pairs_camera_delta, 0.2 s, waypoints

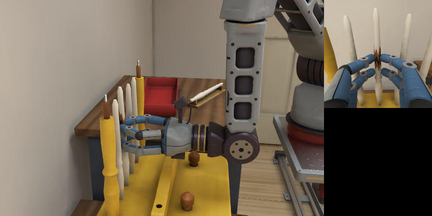R -81 56 749, -99 -5 14, 15 -36 92, 9, tips 18 -13 145, 18 12 144, -18 14 145, -18 -14 145. Base. Camera 1191, 0 -93 -36

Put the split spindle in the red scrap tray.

position x=+5 y=-18 z=-8 rotation rx=-0.1 ry=+0.0 rz=+0.0 grip=-9 thumb thumb_x=+0 thumb_y=+9 thumb_z=-4 index index_x=+0 index_y=-13 index_z=-5 middle middle_x=+0 middle_y=-16 middle_z=-7 ring ring_x=+0 ring_y=+15 ring_z=-7 | base forward=+0 left=+0 turn_left=+0.0
